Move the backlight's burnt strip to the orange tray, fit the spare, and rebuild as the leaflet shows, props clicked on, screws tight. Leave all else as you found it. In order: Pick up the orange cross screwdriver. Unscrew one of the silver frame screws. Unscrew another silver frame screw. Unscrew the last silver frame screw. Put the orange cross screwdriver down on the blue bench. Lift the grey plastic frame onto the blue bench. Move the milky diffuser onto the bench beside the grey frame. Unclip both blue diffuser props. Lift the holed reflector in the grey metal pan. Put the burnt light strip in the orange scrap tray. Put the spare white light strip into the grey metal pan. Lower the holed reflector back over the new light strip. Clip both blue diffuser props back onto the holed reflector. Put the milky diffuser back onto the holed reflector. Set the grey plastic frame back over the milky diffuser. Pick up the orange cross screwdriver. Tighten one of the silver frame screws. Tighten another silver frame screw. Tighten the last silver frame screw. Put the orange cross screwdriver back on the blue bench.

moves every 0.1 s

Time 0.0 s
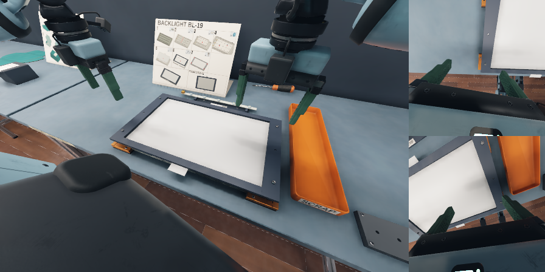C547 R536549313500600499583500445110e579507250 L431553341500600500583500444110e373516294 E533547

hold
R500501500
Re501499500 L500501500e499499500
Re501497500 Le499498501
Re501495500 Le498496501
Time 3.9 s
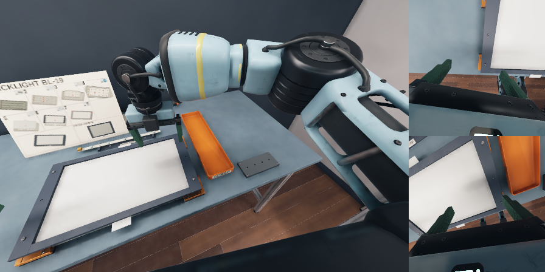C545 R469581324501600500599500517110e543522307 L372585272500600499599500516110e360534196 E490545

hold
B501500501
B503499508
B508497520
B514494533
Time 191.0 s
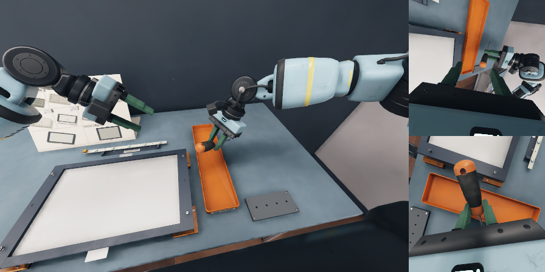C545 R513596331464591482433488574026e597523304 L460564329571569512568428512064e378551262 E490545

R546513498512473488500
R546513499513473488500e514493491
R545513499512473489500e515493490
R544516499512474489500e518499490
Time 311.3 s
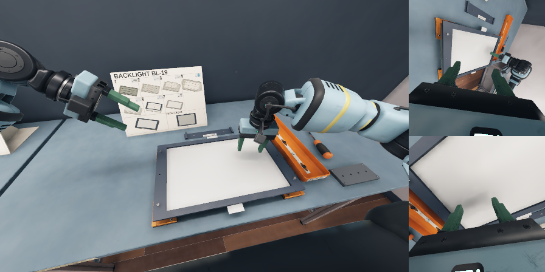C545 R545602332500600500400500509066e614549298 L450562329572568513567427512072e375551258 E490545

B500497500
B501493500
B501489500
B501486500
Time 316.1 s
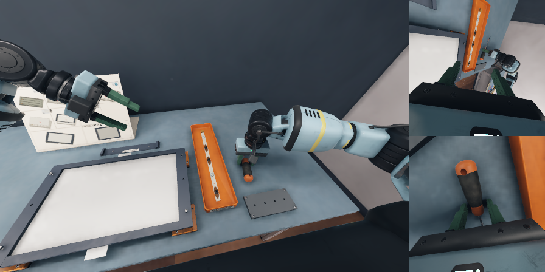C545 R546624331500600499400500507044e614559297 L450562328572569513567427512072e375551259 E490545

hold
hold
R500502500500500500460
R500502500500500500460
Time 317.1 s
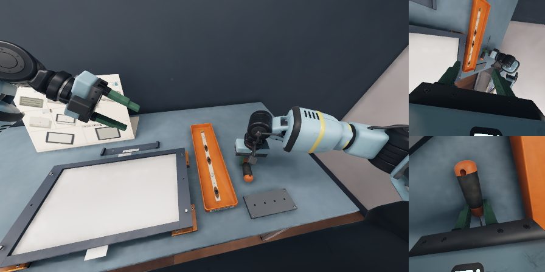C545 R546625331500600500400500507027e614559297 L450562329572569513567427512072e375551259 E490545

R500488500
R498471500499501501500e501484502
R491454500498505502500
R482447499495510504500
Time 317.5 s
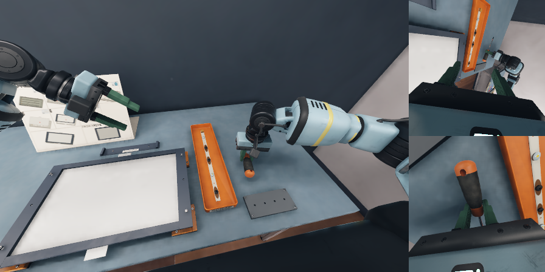C545 R544614331498600499401498511027e614554298 L450562328572569513567427512072e375551258 E490545

R467454499491518507500
R455467500488526510500
R449478500487529512500
R449484500487529512500
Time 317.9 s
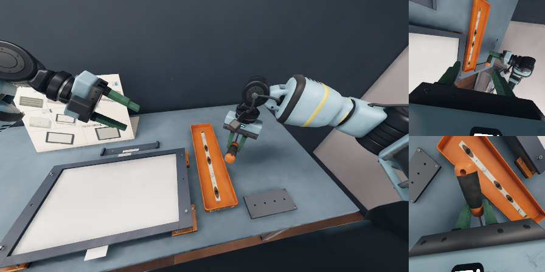C545 R527598331482598487411490545027e604551304 L450562328572569513567427512072e376551258 E490545

R449486500487529512500
R449486500487529512500e481503508
R449486501487529513500
R449486502487529512500 L502500500
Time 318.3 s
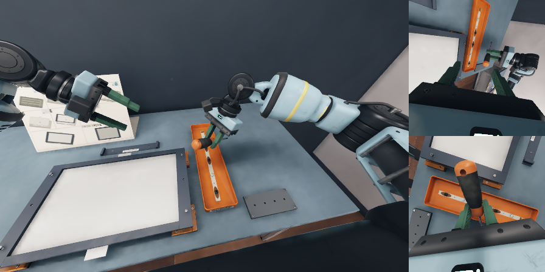C545 R507593332462590481437489577027e595553308 L450562328572569513568427512072e375551259 E490545

R451487503488528512500 L514502501
R455487503489526511500 L527505503
R465489503491521509500 L537512505
R476493502494514506500 L542519506
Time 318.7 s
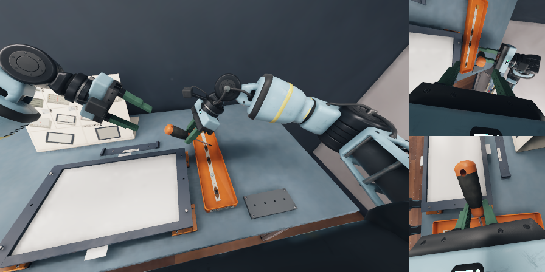C545 R485587333440579487477498597027e588555310 L460565330572569513568427512072e379552263 E490545

R488497501497507503500 L540525506
L534527506500500500500e515509514
L526525505
L519519504
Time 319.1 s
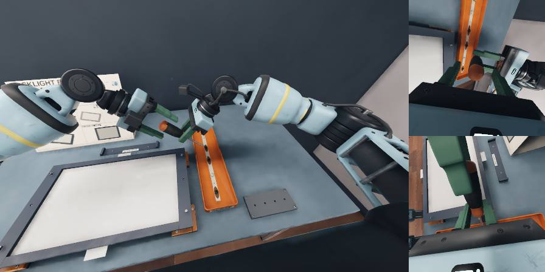C545 R482586333437577489483501599027e587555310 L475575332572569512568427512072e386556269 E490545

L510510502
L503504500
L500500500
hold
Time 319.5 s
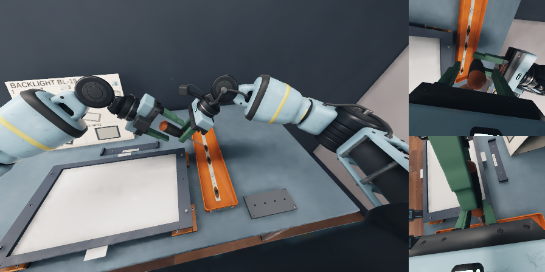C545 R482586333437577489483500598027e587555310 L478578332572569512568427512072e388557271 E490545

hold
L502503501500500500472
L505507502
L506508502
L506507502
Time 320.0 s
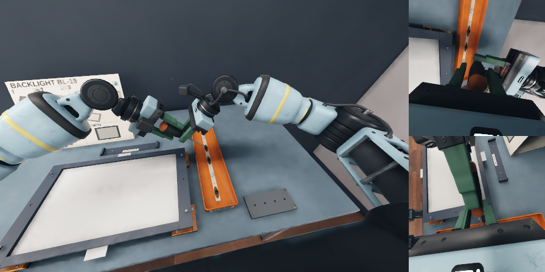C545 R482586333437577489483500598027e587555310 L480580333572569512568427512044e389558271 E490545

hold
hold
hold
L500500500
L500500500500500500460
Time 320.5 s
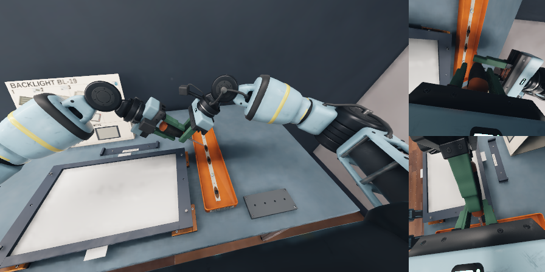C545 R482586333437577489483500598027e587555310 L481581333572569512568427512044e390559272 E490545

L500500500500500500460
L500500500500500500466
hold
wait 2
R500500500500500500535
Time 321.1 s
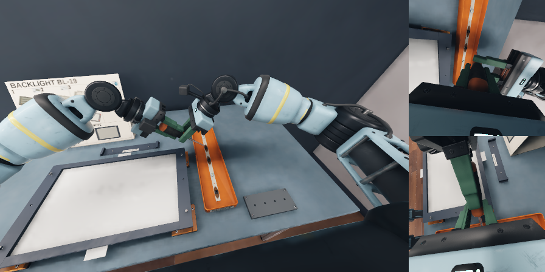C545 R482586333437577489483500598027e587555310 L481581333572569512568427512029e390559272 E490545

hold
hold
L500500500
hold
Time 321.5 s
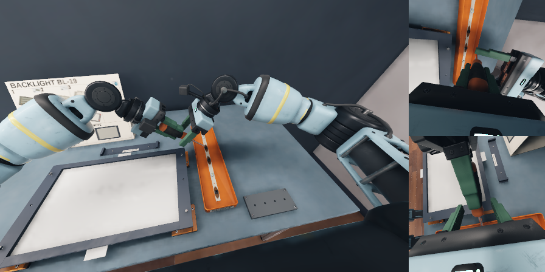C545 R482586333437577489483500598062e587555310 L481581333572569512568427512029e390559272 E490545

hold
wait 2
R505495501
R513485502
R526478504
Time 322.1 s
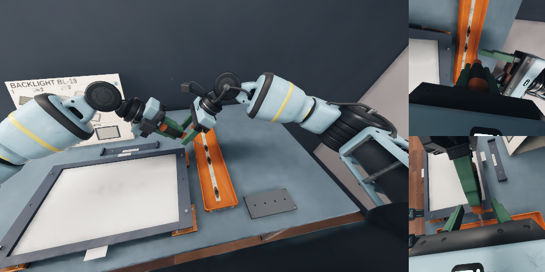C545 R485583334437577489483500599062e589554310 L481581333572569512568427512029e390559272 E490545

R540476507
R552482509 L500499500499500501500
R559489510500500500500 L499497500499500504500
R560495510 L498495500499500508500
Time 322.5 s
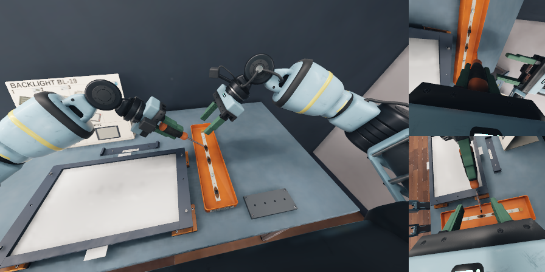C545 R506575337437577489483500599062e604551304 L480581333570571512570429512029e390558272 E490545

R557497510e537496478 L497493499498500511500
R548497508e528496482 L496492499498500513500
R535497506 L495490499498500515500
R521500504 L495489499491490516500
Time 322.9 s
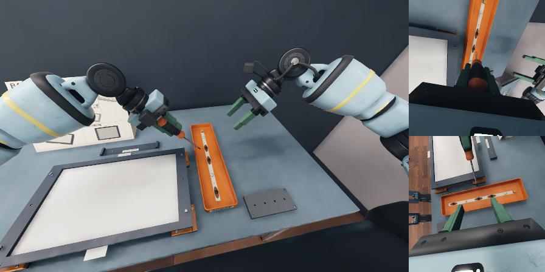C545 R525573340436576489483500599062e616551296 L479578333557581510580442514029e394549276 E490545

R509500502 L494488499482473516500
L493489499478460515500e518466509
L493491499480454515500e518468507
L492493499483453515500e520471507
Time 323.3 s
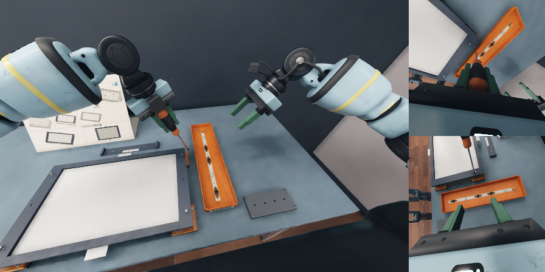C545 R529574341437576489483500599062e617551295 L476573333530595506569474568029e402535281 E490545

L492497499486452514500
L492498500489451513500
L492501500491451511500
L493502500495459509500
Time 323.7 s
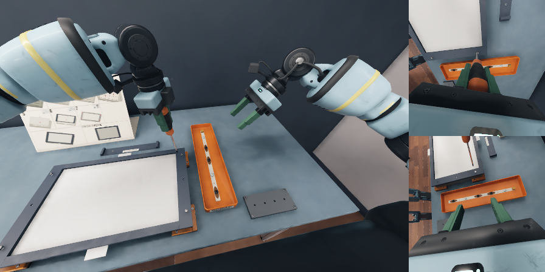C545 R529574341437577489483500599062e617551296 L472573333508600501507498600029e409528283 E490545

L495503499498472507500
L496502499499485504500e503495500
L498501500e502495500
hold
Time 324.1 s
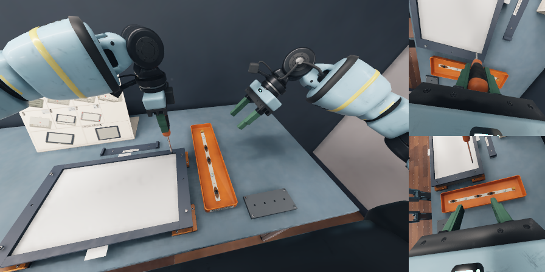C545 R529574341437577489483500599062e617551296 L470573333501600500480500598029e411525283 E490545

L500500500500500500500
hold
hold
hold
hold
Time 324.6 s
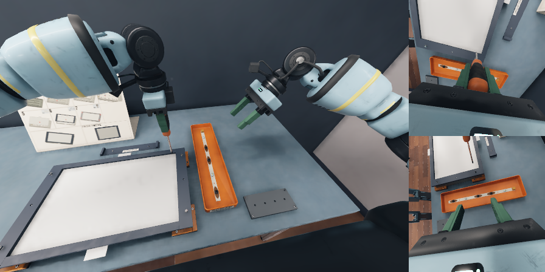C545 R529573341437577489483500599062e617550295 L470573332501600500480500598029e411525283 E490545

L508501502
L516501504
L520501506
L519502506
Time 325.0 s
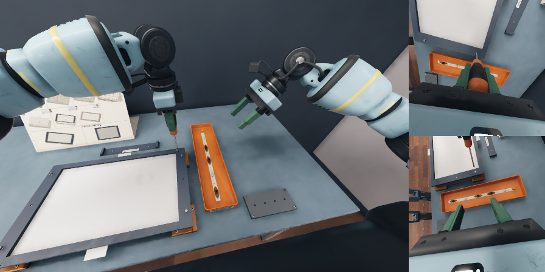C545 R529573341437577489483500599062e617550295 L477574334500600500480500598029e416525285 E490545

L512505503
L504507501500500500500
L500505500
hold
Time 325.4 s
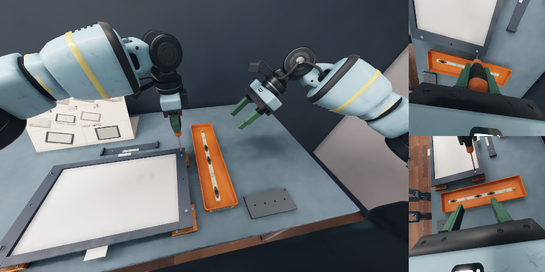C545 R529573341437577489483500599062e617550295 L479576335500600500480500598029e419527286 E490545

hold
hold
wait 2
L500502500
L499503500
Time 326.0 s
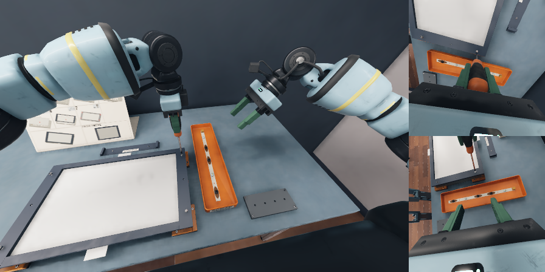C545 R529573341437577489483500599062e617550295 L479576335500600500480500598029e419527286 E490545

L499504500
L499504500
L499504500
L499503499
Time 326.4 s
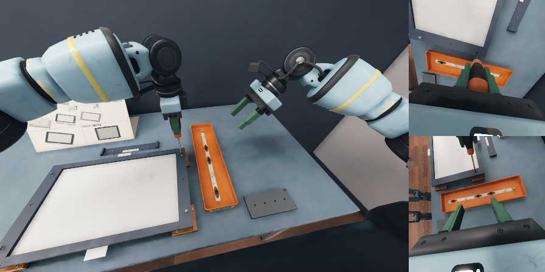C545 R529573341437577489483500599062e617550295 L479578335501600500480500598029e419528286 E490545

L500499500
L500499500
hold
hold
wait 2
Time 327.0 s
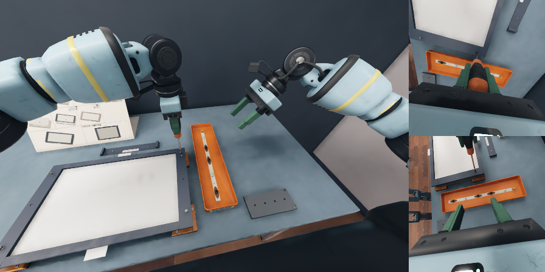C545 R529573341437577489483500599062e617550295 L479578335500600500480500598029e419528286 E490545

L501501500500525500500
L501502499500550500500
L501503498500558500500e500504501
L500502498500559500500
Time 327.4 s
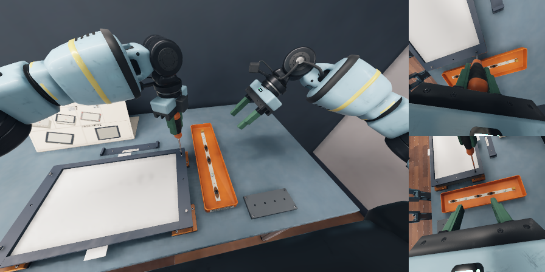C545 R529573341437577489483500599062e617550296 L479578335500600501547499588029e419529287 E490545

L499502498499560500500
L498501498499559501500
L497501498499558501500e499502500
L497501499499557501500
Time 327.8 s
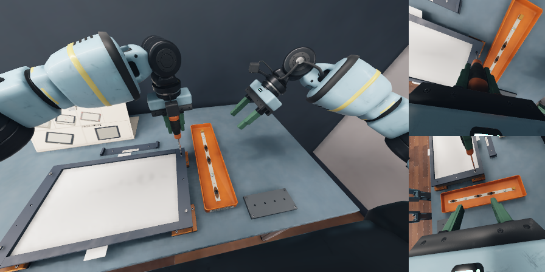C545 R529574341437577489483500599062e617551295 L479578334501600501598499519029e418532287 E490545

L497501500499556501500
L498501501499556501500e502503501
L499501501500557502500
L499501501501557502500
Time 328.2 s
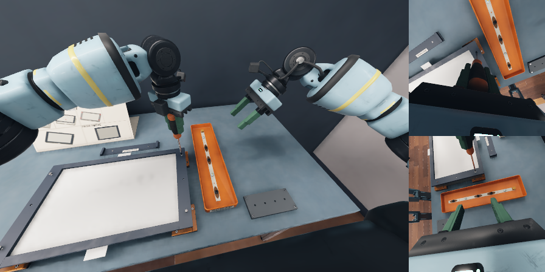C545 R529573341437577489483500599062e617550295 L478578334501600500579499438029e418533287 E490545

L499501500501557501500e500501500
L499501500500558501500
L499501500500559501500
L498501500500558501500e500502500
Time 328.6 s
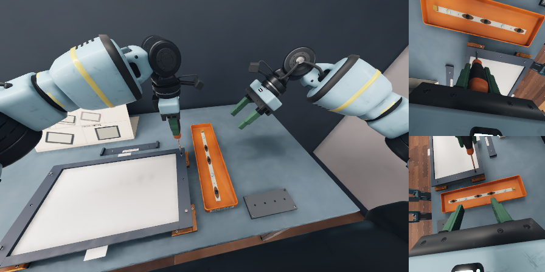C545 R529573341437577489483500599062e617550295 L478578334500600500503500400029e418535287 E490545

L498501500500557500500
L498501500500556500500
L499501501500556501500e502501501
L499501501500557501500
